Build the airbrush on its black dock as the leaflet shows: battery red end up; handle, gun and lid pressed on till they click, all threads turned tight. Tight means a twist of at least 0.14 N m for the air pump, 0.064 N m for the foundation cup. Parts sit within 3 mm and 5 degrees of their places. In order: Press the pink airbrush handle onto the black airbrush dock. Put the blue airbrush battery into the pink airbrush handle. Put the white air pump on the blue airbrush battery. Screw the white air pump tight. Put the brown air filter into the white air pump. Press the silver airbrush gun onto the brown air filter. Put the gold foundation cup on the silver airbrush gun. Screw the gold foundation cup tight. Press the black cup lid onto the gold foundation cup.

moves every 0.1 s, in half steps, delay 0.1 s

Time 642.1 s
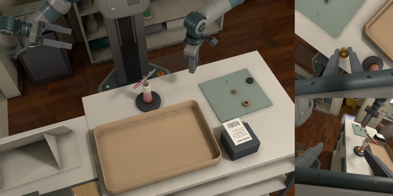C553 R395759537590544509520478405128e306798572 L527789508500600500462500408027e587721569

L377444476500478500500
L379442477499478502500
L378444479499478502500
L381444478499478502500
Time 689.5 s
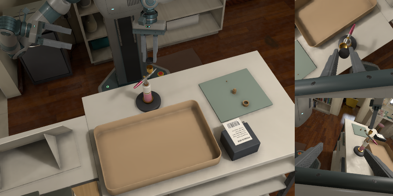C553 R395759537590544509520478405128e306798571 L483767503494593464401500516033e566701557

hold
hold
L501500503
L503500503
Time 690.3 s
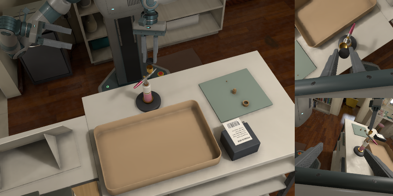C553 R395759537590544509520478405128e306798571 L483768503494593464401500517033e566701557

L501498503
L501498498
L500498494
L499498489
L500498487
L500498487
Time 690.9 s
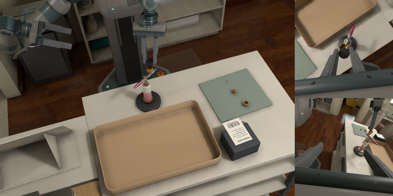C553 R395759537590544509520478405128e306798571 L483768502494593464401500517033e566701557

L500498487
L498498487
L498498487
L499500489
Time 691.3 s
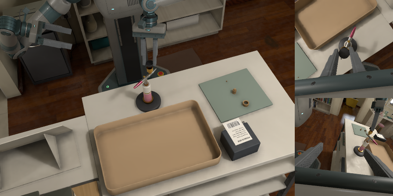C553 R395759537590544509520478405128e306798571 L482768499494593464401500517033e565702556

L500504494
L501508498
L501512503
L501512503
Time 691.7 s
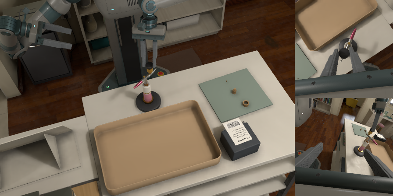C553 R395759537590544509520478405128e306798571 L482769498494593464401500517033e564703555

L501514503
L501512503
L501514503
L501510503
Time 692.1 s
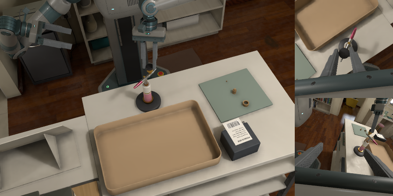C553 R395759537590544509520478405128e306798571 L482771497494593464401500517033e564704554

L501510503
L501498503
hold
hold
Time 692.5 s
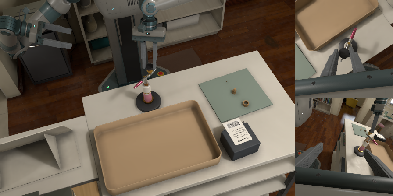C553 R395759537590544509520478405128e306798571 L482771498494593463401500517033e564704554

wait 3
L501502503
L501506503
L501510503
L501516503
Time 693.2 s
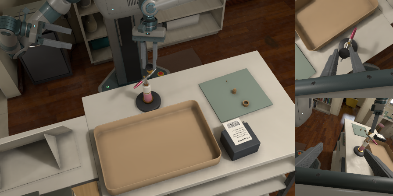C553 R395759537590544509520478405128e306798571 L482771498494593464401500517033e564704554

L501520503
L501524503
L502500501500500500500
L501500503502500501500
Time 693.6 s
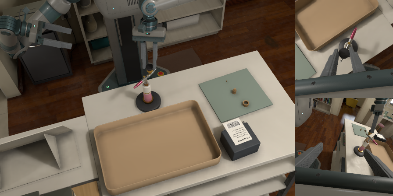C553 R395759537590544509520477405128e306798571 L482772498494593463401501517033e565705554

hold
L501500503
hold
hold
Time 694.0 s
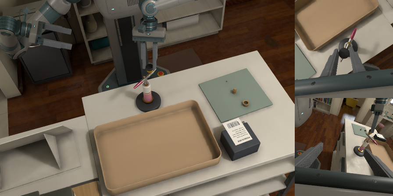C553 R395759536590544509520478405128e306798571 L482771497494593463401500517033e565705554

L501500503500500500537
L501500504502500501500
hold
hold
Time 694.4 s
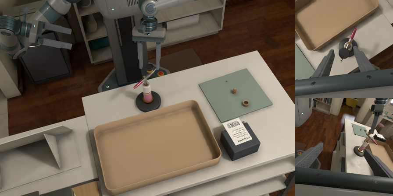C553 R395759537590544509520478405128e306798571 L482772497494593464401501517070e564705554

L503496503
L503478503
L503452503
L512428521
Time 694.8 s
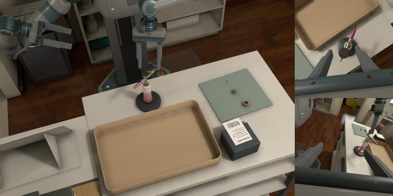C553 R395759537590544509520478405128e306798571 L482771498494593464401500517070e565704554

L523414544
L540426575
L551446598e557468566
L557468611e566476574
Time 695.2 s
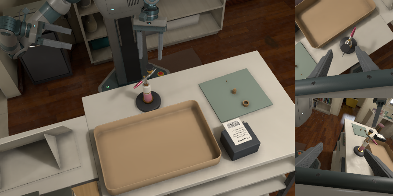C553 R395759536590543509520478405128e306798571 L485759503494593464401500517070e568698560

L558478613
L550486600
L540490580
L527494552
